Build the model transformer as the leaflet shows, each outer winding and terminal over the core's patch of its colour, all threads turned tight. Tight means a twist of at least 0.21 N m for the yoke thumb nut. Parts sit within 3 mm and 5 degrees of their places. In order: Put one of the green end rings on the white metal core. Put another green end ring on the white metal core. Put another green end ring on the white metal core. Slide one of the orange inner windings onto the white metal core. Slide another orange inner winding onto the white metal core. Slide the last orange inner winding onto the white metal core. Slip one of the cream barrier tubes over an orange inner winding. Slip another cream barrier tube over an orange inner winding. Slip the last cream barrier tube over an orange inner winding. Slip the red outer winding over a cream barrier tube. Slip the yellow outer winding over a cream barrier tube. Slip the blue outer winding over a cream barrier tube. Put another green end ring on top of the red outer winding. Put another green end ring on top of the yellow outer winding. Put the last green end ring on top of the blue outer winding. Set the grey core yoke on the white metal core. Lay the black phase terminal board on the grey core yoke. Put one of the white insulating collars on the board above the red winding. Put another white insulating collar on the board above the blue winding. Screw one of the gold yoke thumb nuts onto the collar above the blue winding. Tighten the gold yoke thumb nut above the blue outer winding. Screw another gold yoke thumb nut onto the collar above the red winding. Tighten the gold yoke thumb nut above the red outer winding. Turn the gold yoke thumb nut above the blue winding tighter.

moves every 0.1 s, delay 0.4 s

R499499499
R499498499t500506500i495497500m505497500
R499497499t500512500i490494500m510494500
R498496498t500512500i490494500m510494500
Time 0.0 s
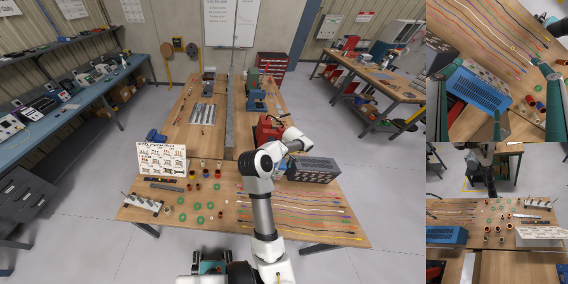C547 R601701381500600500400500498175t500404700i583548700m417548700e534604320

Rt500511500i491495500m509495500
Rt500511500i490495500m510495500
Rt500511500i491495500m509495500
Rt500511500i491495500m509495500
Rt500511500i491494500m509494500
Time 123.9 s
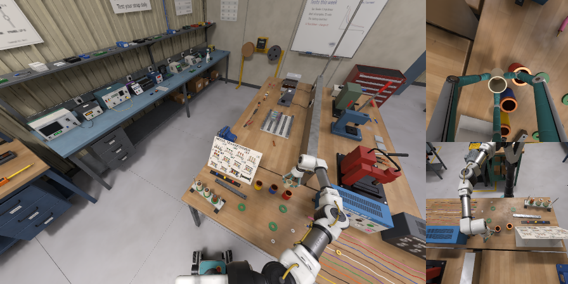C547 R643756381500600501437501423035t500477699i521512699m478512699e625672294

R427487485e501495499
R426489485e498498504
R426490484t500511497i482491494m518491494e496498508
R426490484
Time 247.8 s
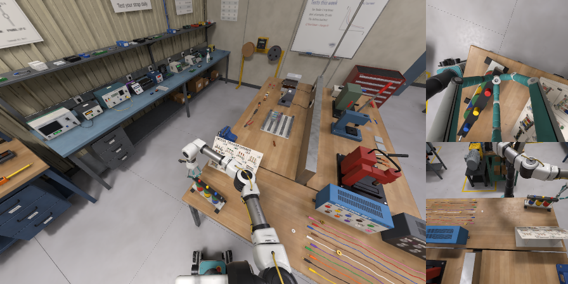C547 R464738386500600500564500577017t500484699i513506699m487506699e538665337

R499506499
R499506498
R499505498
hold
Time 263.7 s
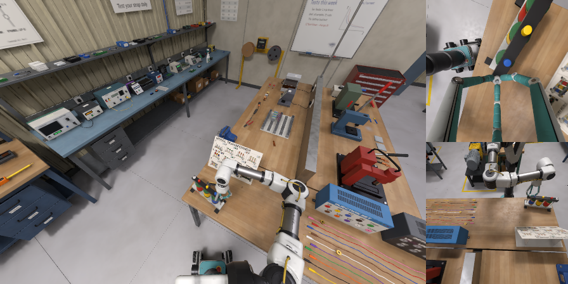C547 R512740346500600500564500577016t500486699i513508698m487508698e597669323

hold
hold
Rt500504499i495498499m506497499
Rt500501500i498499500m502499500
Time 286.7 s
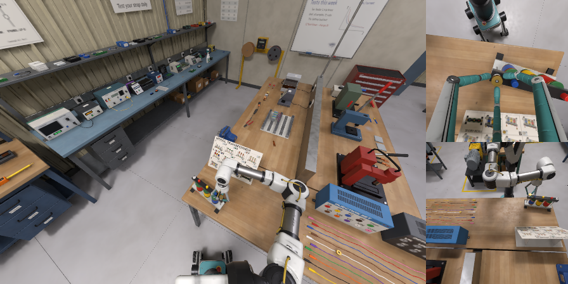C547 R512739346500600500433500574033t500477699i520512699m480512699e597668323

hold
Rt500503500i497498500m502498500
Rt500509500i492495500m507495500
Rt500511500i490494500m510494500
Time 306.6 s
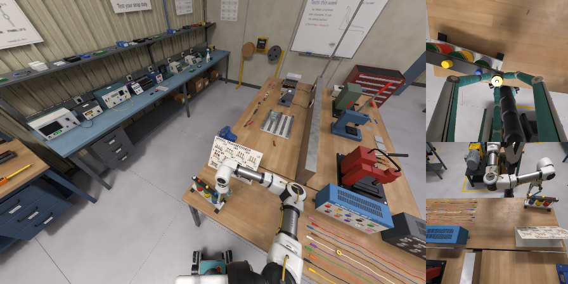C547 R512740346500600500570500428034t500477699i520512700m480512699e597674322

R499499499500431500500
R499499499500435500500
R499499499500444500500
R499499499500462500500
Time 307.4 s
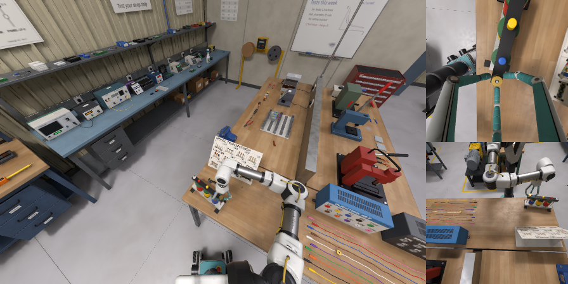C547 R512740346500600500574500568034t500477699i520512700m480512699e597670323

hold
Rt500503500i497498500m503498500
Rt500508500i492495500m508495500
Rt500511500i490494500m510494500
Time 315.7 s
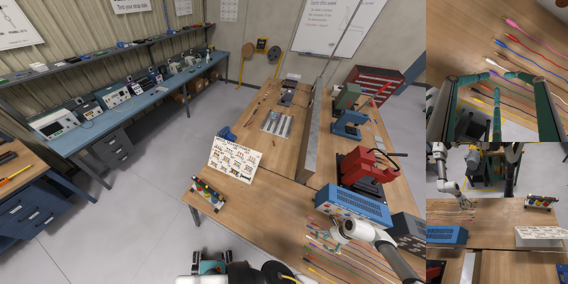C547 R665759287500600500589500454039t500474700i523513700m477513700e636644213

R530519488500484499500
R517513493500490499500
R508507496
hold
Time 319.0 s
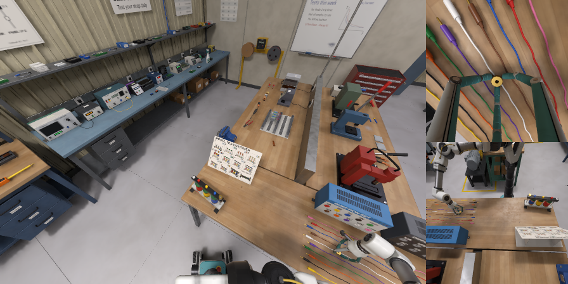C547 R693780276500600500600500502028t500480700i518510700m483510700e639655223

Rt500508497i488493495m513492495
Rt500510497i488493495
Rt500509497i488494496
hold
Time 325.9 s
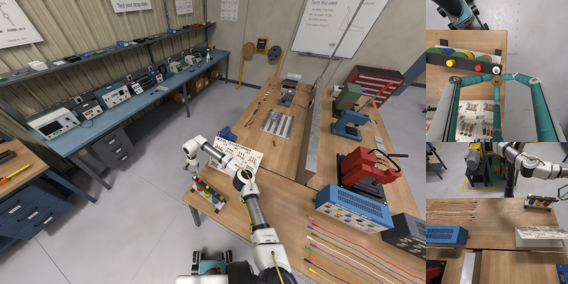C547 R465733389500600500449500586022t500482698i514509698m485509699e537664336

R498500497
R497500496
R497501494i488496497
R496501494
R497501494
R497501494
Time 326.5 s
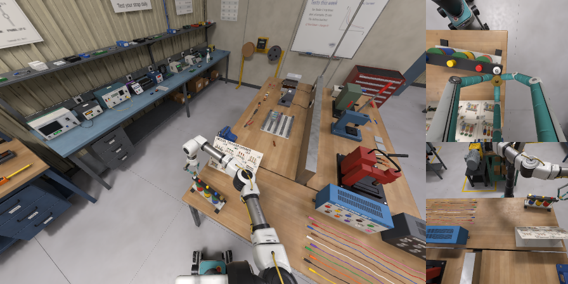C547 R465733389500600500449500586021t500482698i515508698m485509698e538664337

R496501494
R496502494
R497503495
R498504496
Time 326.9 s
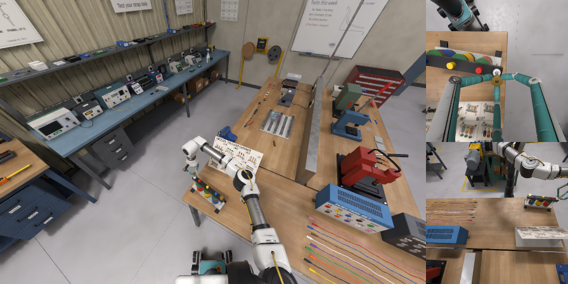C547 R464734388500600500449500586022t500482698i515508699m485509699e538664337

R499504498
R499504498
hold
R499502498
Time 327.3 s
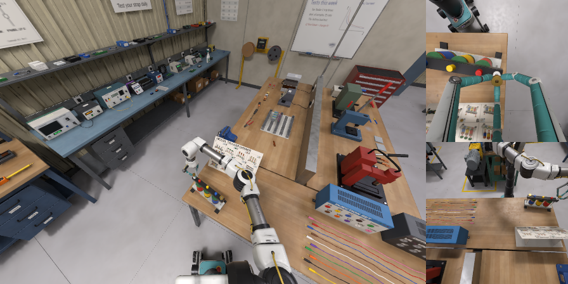C547 R463735386500600500449500586022t500482698i515508699m485509699e538665337

R499503499
R499504499
R499505499
R499505499
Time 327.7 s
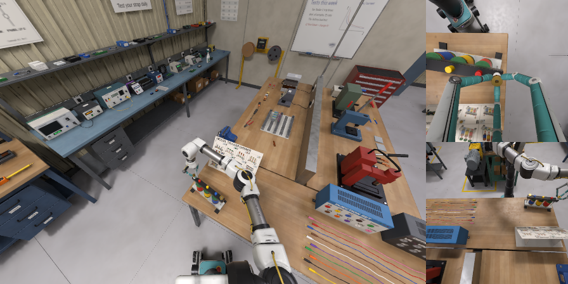C547 R463736386500600500449500586022t500482698i515508699m485509699e538666336

R499505499
R499505498t500506499i487495496
hold
hold
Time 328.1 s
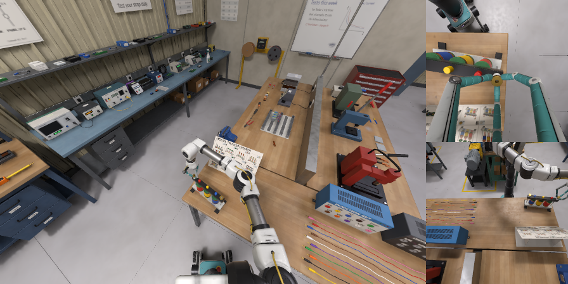C547 R463738386500600500449500586022t500482698i515508699m485509699e538667336

hold
R500500499
R500500499500503500500
R500499499500518500500
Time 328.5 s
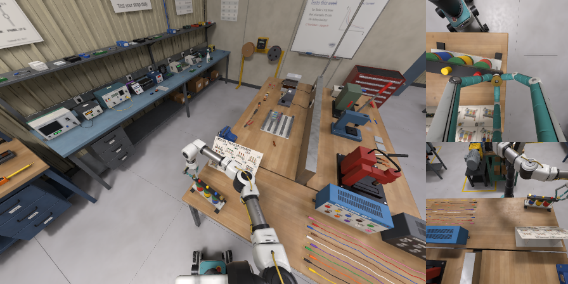C547 R463739386500600500449500586022t500482699i515508699m485509698e538667337

R500500499500537500500
R500500499500555500500
R500500499500566500500
R500500499500572500500
R500500499500575500500
R499499499500577500500
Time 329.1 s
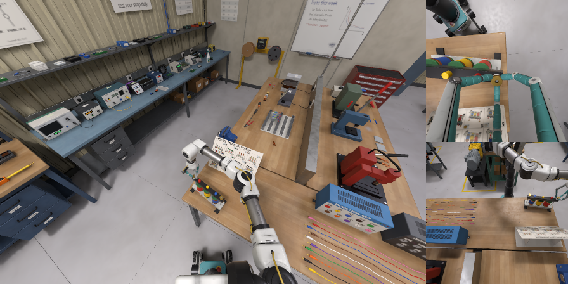C547 R463739386500600500462500593022t500482699i515508699m485509698e538667336

R499499499500577500500i487497495m512491495e497506499
R499500499500577500500
R499500498500577500500t500504499i491500498m509494497
R499499498500577500500i492500498m509494497
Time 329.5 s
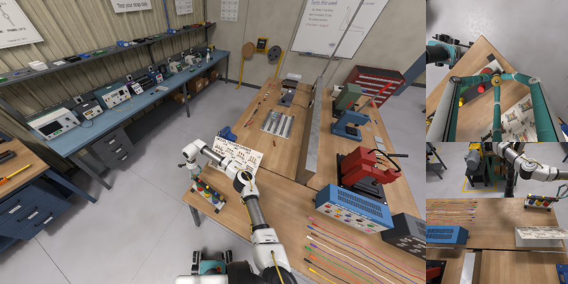C547 R464739386500600500534500594022t500482699i515507699m486509698e538668336

R499499498500577500500
R499499499500577500500i491499497
R499499499500576500500
R499499499500576500500t500505499i490498497m510493496
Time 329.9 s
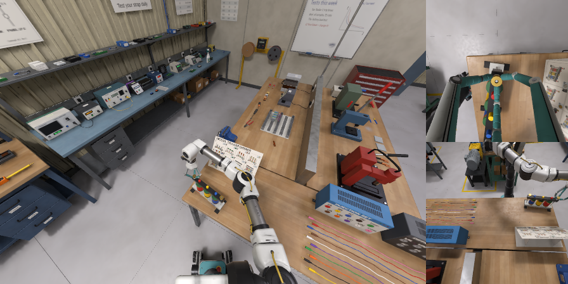C547 R464739386500600500596500529022t500482699i515508699m485509698e538670336

R499499499500577500500
R499499499500577500500
R499499499500577500500m511492496e497507499
R499499499500577499500t500505498i489497497
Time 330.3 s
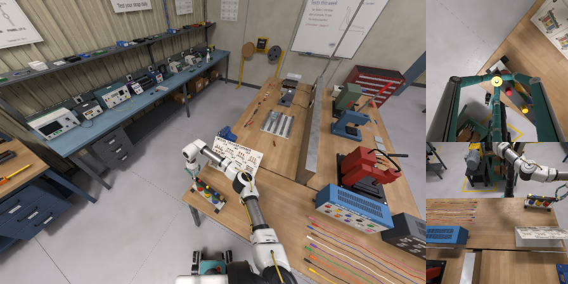C547 R464739386500600500591500458022t500482699i515508698m485509699e538670336

R499499499500577499500
R499499499500577500500t500506498i488496496m512492495
R499499499500577500500
R499499499500577500500t500507498i487496496m513491495
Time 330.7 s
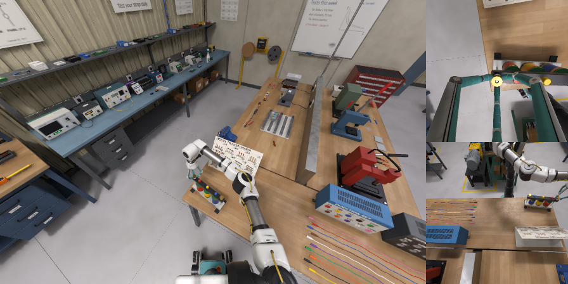C547 R464739386500600500531500405022t500482699i515509698m485509699e538671336

R499499499500577500500
R499499499500577500500
R499499499500576500500
R499499499500572500500
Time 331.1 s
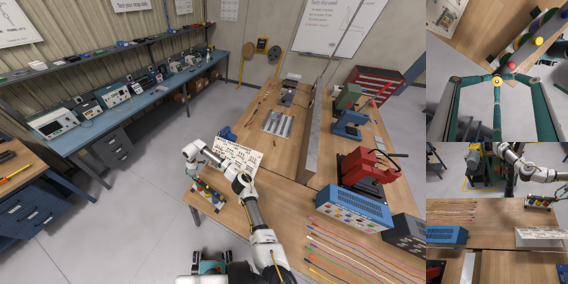C547 R464739386500600500450500413022t500482698i515509698m485509698e537673336

R499499499500564500500t500505499i490497497m510493497e496506499
R499500499500545500500t500502500i497499499m503498499
R499500499500523500500t500499500i500501500m499500500
R499500499500493500500t500499500i501501500m499501500
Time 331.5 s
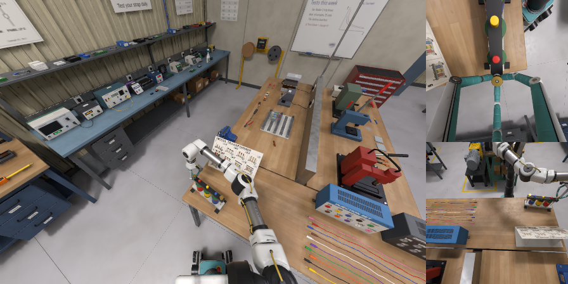C547 R463739386500600500403500478022t500482698i515509699m485509698e537674335

R499500499500467500500t500498500i501502500m498501500
R499500499500446500500m498501500
R499499499500433500500
R499499499501427500500t500499500i502501500m498500500
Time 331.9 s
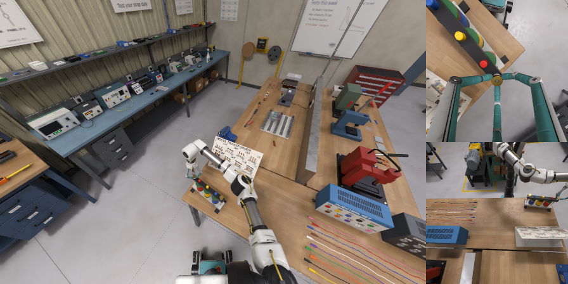C547 R463739386500600500405500533024t500481699i517508699m485510699e537676335

R499498498501424500500t500498500m498500500
R499499498501423500500
R499499498500422499500i501501501
R499499499500422499500t500499501m499501501
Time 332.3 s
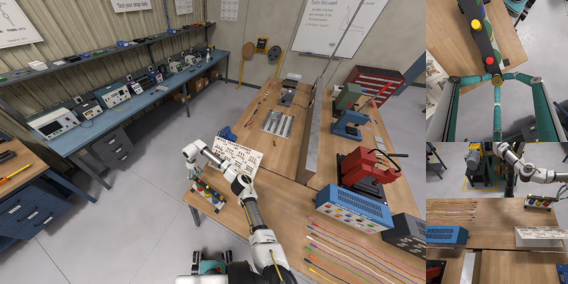C547 R463739386500600500401500488028t500480699i517510699m483511699e537675335

R499499499500422500500
R499499499500423500500e499499500
R500499499500423500500
R499499498500423500500
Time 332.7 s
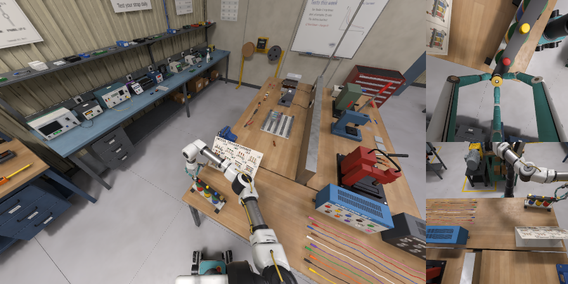C547 R463739386500600500450500413032t500478699i520512699m481511699e537672336

R499499498500422500500
R499499499500422500500
R499499499500422500500
R499499499500422500500
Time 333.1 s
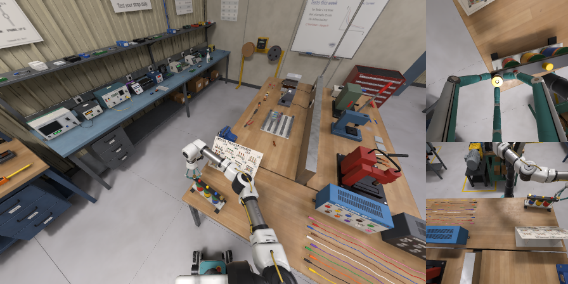C547 R463739386500600500521500402034t500477700i520512700m480512700e537672336

R499499499500423500500
R499499499500423500500
R500499499500423500500
R499499498500422500500
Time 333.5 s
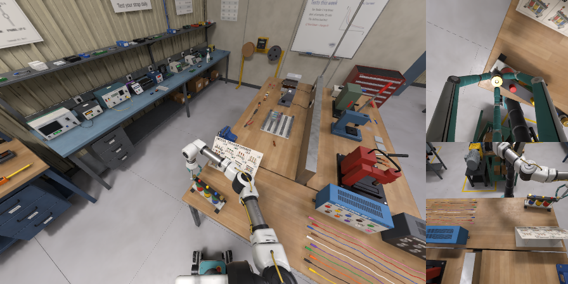C547 R464739386500600500591500460034t500477700i520512700m480512700e537670336

R499499498500422500500
R499499498500422500500
R499499499500422500500
R499499499500422500500
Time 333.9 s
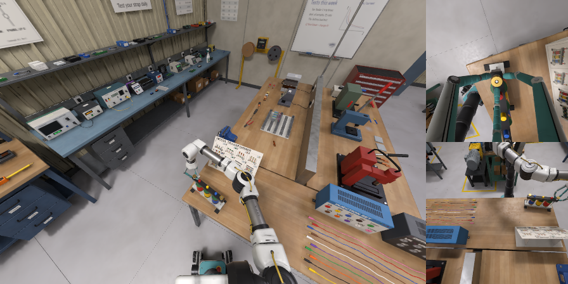C547 R464739386500600500591500540034t500477700i520512700m480512700e538669336

R499498499500423500500
R499499499500428500500e498501500
R499499498500435500500
R499499498500454500500
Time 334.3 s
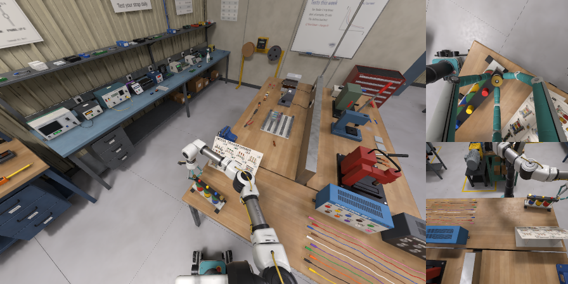C547 R464739386500600500541500591034t500477700i520512700m480512700e538668336

hold
hold
R499499499
hold
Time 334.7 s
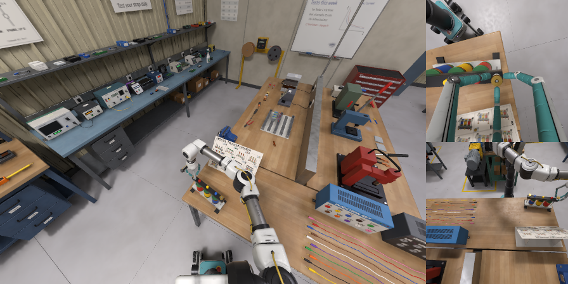C547 R463739386500600500463500593034t500477700i520512700m480512700e538667336

hold
Rt500503500i497498500m503498500
Rt500509500i492495500m508495500
Rt500505500i497498500m503498500
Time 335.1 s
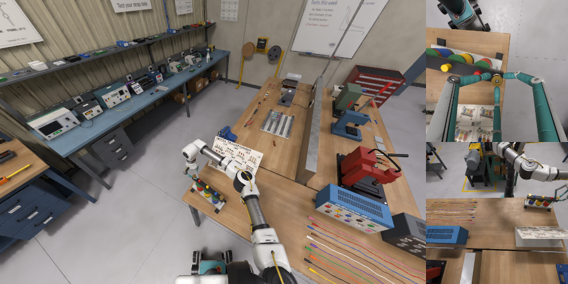C547 R464739386500600500443500582034t500477700i520512700m480512700e538667336

Rt500505498i494496498m506496498
Rt500509496i489493495m510494495
Rt500507497i491494496m509495496
R499499499500503500500m507496497
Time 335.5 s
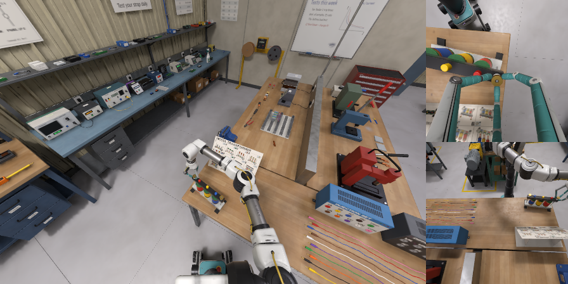C547 R463739386500600500443500582024t500481700i516510700m484509700e538667336

R499498499500518500500
R499498499500537500500
R499498498500555500500i491496497
R499498498500567500500
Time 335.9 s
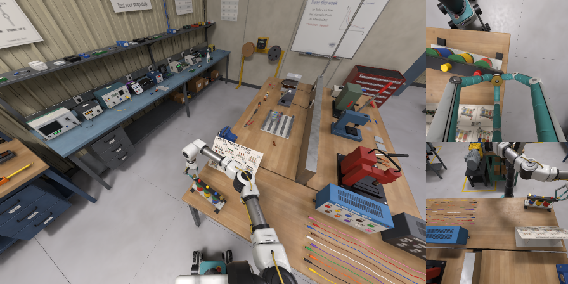C547 R464739386500600500444500583022t500482699i516509699m485508699e538667336

R499498499500573500500
R499498499500576500500
R499498499500577500500
R499498499500578500500
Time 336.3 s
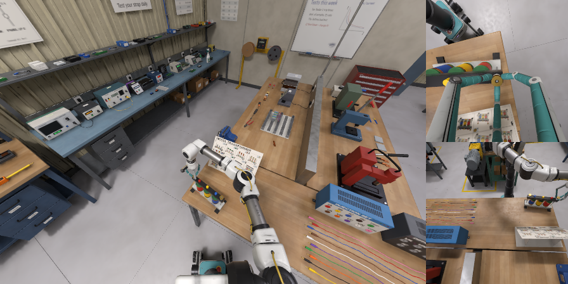C547 R464739386500600500479500598022t500482699i516508699m486509699e538667336

R499498499500578500500e498506499
R499498499500578499500i490497497m506494498
R499499499500577499500
R499498499500577499500
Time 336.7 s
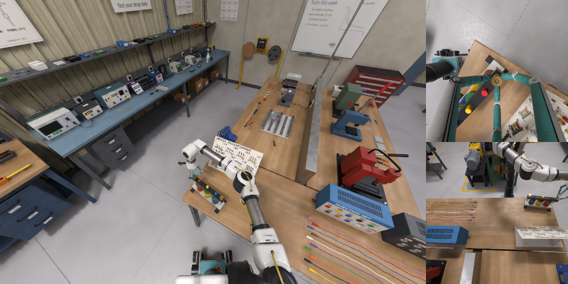C547 R463739386500600500565500576022t500482699i516508699m485509699e538668336

R499498498501578500500
R499498498501578500500i492497497m508493497
R499498498501578500500
R499498498500578500500
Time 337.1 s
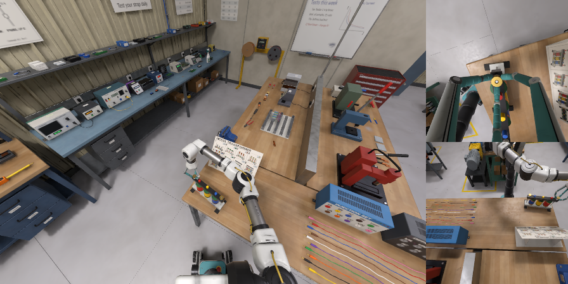C547 R463739386500600500599500513022t500482699i515508699m485509699e538670336

R499498499500578500500
R499498499500578500500e496506499
R499498499500577500500i491498497
R499498498500577500500
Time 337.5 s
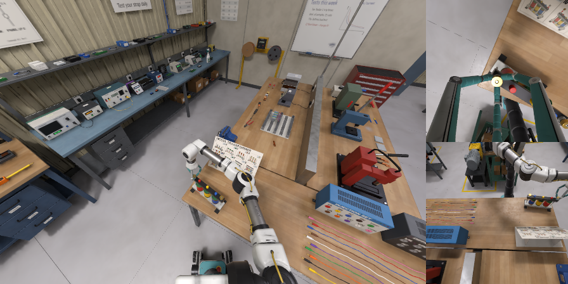C547 R463739386500600500576500435022t500482699i515508699m485509699e538670336

R499498498500578500500
R499498499500578500500
R499498499500578500500
R499498499500578500500
